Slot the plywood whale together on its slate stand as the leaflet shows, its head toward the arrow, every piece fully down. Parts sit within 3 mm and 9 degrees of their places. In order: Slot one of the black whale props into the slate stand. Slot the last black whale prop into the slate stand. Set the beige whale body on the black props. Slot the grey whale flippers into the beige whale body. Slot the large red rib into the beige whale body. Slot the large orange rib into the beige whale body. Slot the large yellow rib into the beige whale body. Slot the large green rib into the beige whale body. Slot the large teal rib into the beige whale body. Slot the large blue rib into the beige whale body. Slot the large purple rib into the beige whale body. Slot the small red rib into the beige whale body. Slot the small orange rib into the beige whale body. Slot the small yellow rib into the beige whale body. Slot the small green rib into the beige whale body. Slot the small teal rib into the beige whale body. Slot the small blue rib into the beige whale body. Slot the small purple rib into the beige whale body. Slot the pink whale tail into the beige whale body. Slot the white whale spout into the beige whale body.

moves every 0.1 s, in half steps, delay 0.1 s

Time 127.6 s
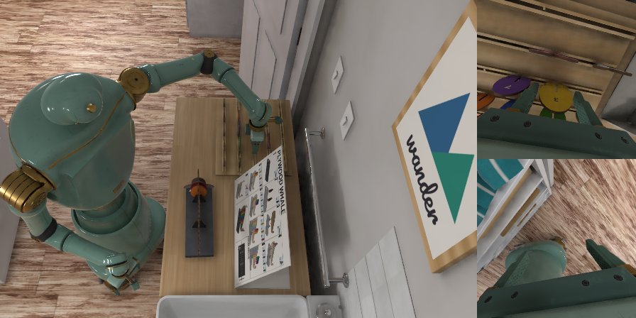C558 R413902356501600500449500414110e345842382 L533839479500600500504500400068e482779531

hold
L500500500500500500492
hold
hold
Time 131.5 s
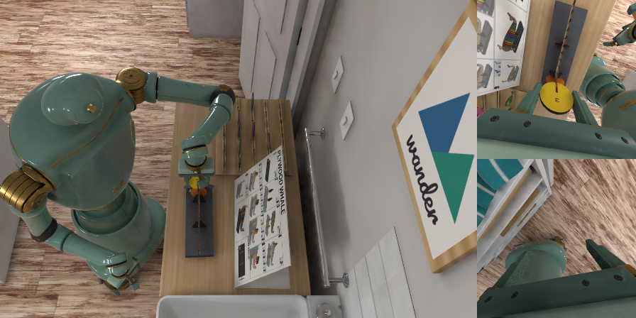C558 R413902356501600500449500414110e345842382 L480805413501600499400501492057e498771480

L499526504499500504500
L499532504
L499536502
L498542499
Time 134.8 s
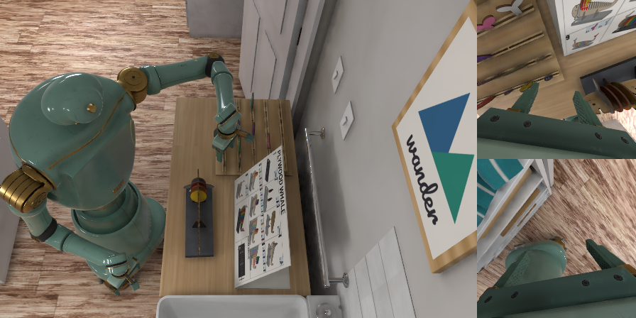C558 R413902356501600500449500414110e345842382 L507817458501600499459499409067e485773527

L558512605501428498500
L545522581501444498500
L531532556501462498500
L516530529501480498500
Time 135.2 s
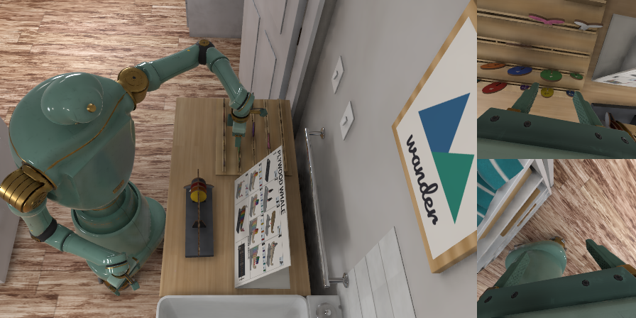C558 R413902356501600500449500414110e345842382 L516820475501600499498499400067e478771536

L506522512
L500510503
L498504499500500500500
L498500499
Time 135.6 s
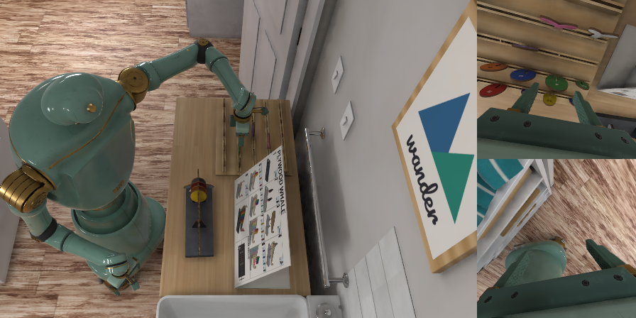C558 R413902356501600500449500414110e345842382 L518824477501600500504500400067e477772538

hold
L500502500
L498522499
L497544500
L497560500
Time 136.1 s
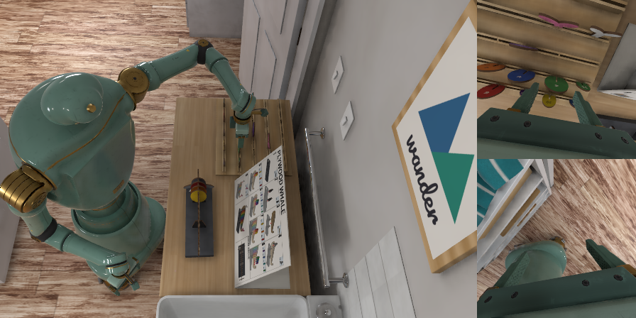C558 R413902356501600500449500414110e345842382 L518828477501600500504500400067e477772538

L497560500
L498546499500500500500
L500526500
L499510502
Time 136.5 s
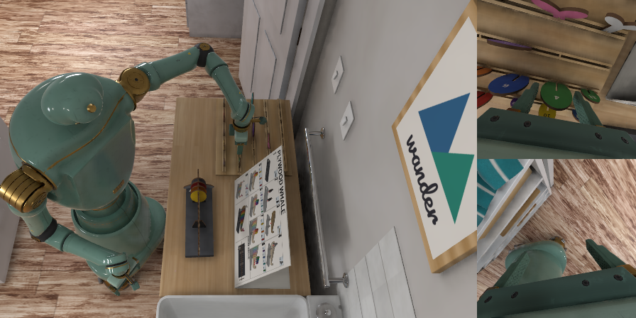C558 R413902356501600500449500414110e345842382 L518839477501600500504500400067e477775537

L499502502500500500492
hold
L500498500500500500492
hold
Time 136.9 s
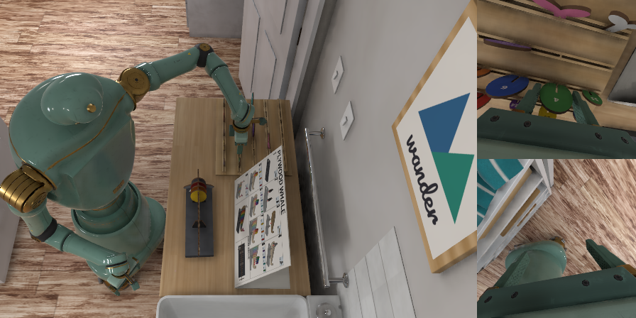C558 R413902356501600500449500414110e345842382 L518839477501600500504500400057e477776537

L500500500500500500492
hold
L500496500500500500492
L500476500
L500450500
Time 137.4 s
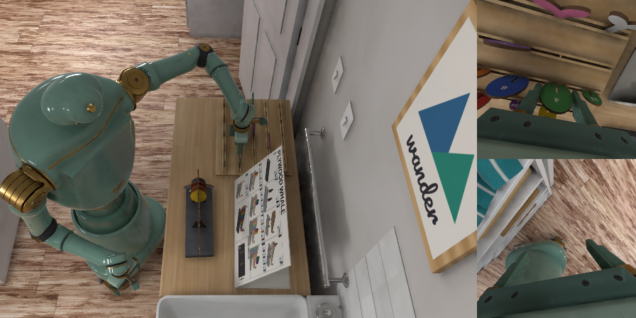C558 R413902356501600500449500414110e345842382 L518839478501600500504500400057e477775537

L498426499
L496412495500502500500
L487410476500516500500
L475420453502532501500
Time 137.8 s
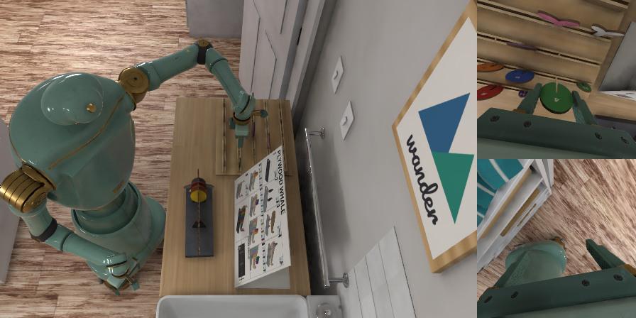C558 R413902356501600500449500414110e345842382 L517823477502600499502499400057e477771537

L458440421502550501500
L447460399502564501500
L441472390502570501500
L443474391499570502500
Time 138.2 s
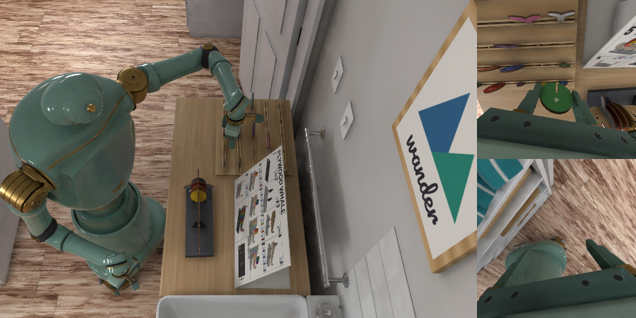C558 R413902356501600500449500414110e345842382 L509812462501600500471500404057e484771529

L441472392499570502500
L440472391500570500500
L441472390500572500500
L443472391499570502500e528498385
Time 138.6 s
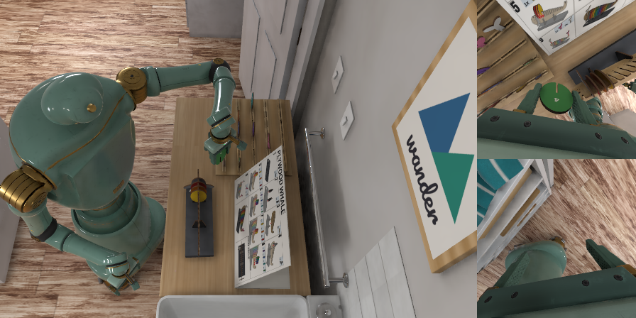C558 R413902356501600500449500414110e345842382 L495806437502600501423502436057e496770503

L441472392497570500500e519490383
L444478399498566499500e509484391
L456496420498552499500e501500412
L469514444497536500500e497520439
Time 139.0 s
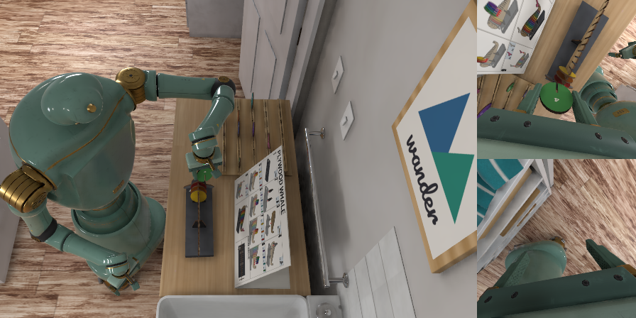C558 R413902356501600500449500414110e345842382 L485801417502600500403502475057e498768485

L485522472497518500500e496528470
L494518491
L497510500500502500500
hold
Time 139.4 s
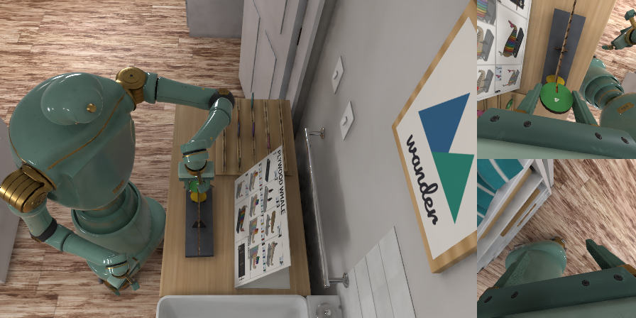C558 R413902356501600500449500414110e345842382 L481805409502600499400501492057e497772476

L500500500500500500500
hold
hold
L500512500500500497500
L502526501
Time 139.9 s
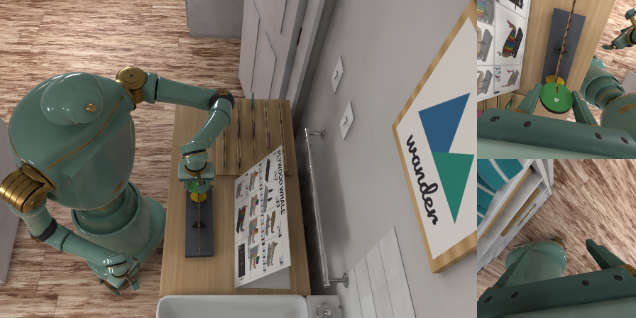C558 R413902356501600500449500414110e345842382 L481805409502600499400501493057e497772476

L502534501500500497500
L500534500
L499542502
L499550502e490548503
